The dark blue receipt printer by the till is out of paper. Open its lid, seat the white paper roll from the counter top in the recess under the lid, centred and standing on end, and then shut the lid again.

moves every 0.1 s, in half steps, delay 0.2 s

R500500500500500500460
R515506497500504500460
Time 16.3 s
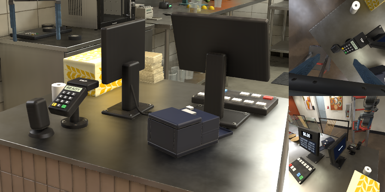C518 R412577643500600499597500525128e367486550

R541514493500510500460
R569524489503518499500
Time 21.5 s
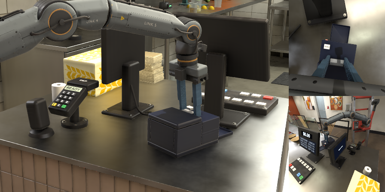C518 R539634622510599508564500423053e439547568

R499498502500500500497
hold
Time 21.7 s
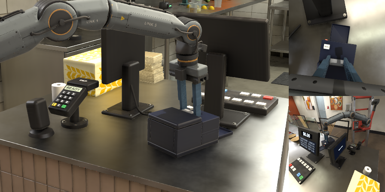C518 R539634622510599508564500423050e440548568

hold
hold
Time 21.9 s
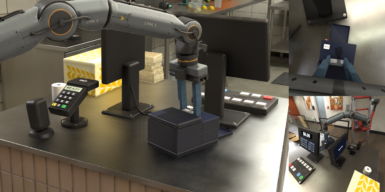C518 R539634622510599508564500423050e440548568

R495476497
R490450494
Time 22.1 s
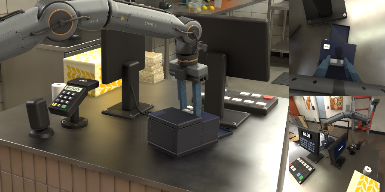C518 R539634622510599508564500423050e440548568

R482428487501500498500
R474426481
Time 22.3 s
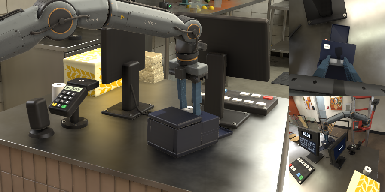C518 R539631622510599508564500423050e439547567

R467430474503500499500
R461436468504500498500
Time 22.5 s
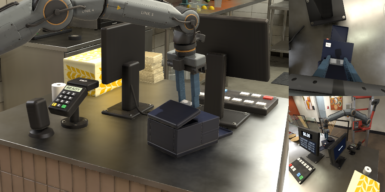C518 R537623620511599509564500423050e437541566

R455442462
R450450459501500498500
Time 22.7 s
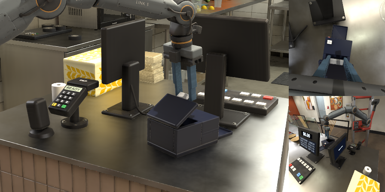C518 R533616618512599510564500423050e433533564

R445460455502500497500
R442468453502500497500
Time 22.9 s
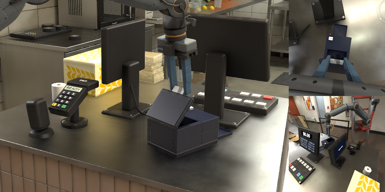C518 R529611614513599511564500423050e428523560

R441480450501500498500
R441488450503500499500
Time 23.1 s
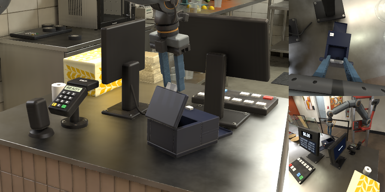C518 R523607609515598512564500423050e422514556

R447496456503500499500
R458500464501500498518
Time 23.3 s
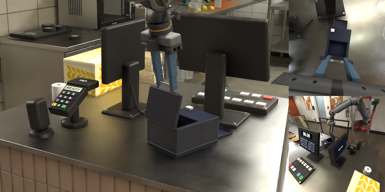C518 R517605604516598513564500423050e415507552

R475500479
R490498490
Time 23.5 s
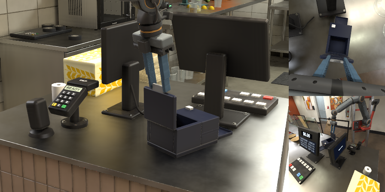C518 R511605600517598514564500423050e410502548

hold
hold
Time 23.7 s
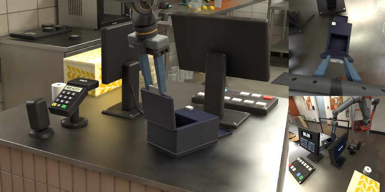C518 R509606598517597514564500423050e407499547

hold
hold
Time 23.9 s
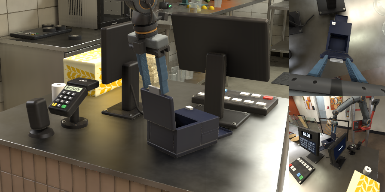C518 R509605597517598514564500423068e407499546

hold
hold
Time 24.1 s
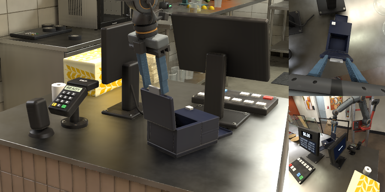C518 R509605597517598514564500423068e407499546

R493476505500500500516
R480456514500498500500
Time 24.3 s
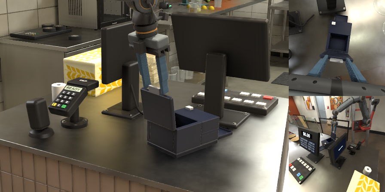C518 R509605597517598514564500423068e407499546

R454454531500494500500
R431470548500494500500
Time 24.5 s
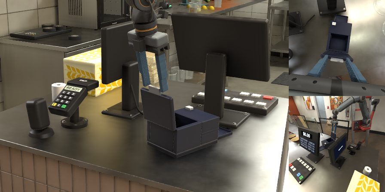C518 R508602598517598514564500423068e406499546

R417480560503494499500
R416488569502494501500
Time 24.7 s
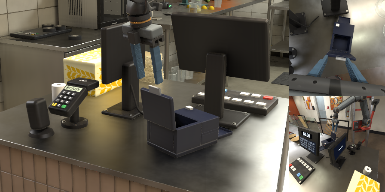C518 R503598602516598514566500425076e402497546

R417496577500494500500
R421502581500494500500
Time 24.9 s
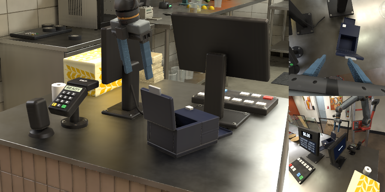C518 R494596609517597515567500426084e397494547

R421502581502492501500
R423504582502492501500
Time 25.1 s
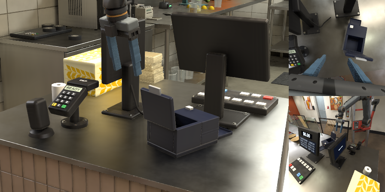C518 R485596617517597515569499428084e392493548

R423504582502494501500
R422504584502494501500
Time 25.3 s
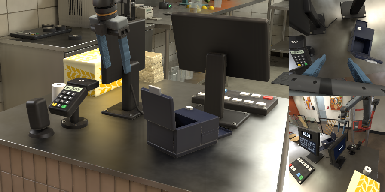C518 R477596626516597516571500429084e389492550

R424504583502494501500
R424506583502494501500
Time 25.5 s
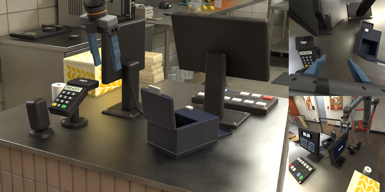C518 R469597635516597517572500431084e387492553

R426510584502494501500
R428512585502492501500
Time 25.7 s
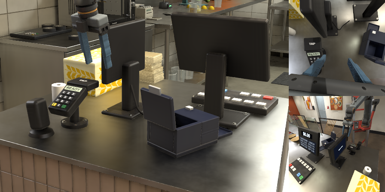C518 R461597643516597517574500432084e384492556

R431514587503492499500
R434518591503494499500
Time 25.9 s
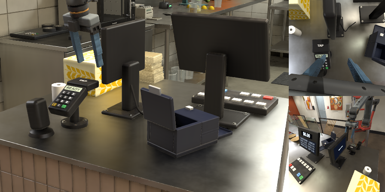C518 R453599652515597518575500434084e383493560

R435524592502494501500
R439526590502492501500
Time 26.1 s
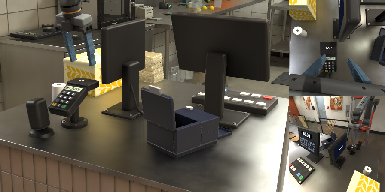C518 R448600659515597518577500436084e381494564

R443530592502492501500
R444532593503494499500
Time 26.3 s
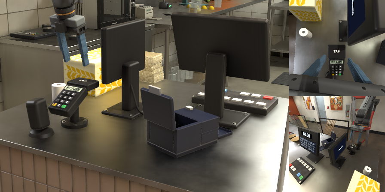C518 R440603672515597519578500438084e381497570

R448538595503494499500
R451540594503494499500
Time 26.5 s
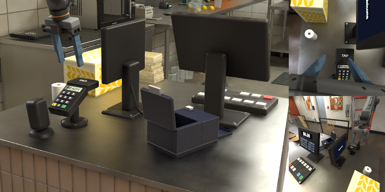C518 R434606681514597519580500440084e380500576

R455544594502494501500
R457544595502492501500
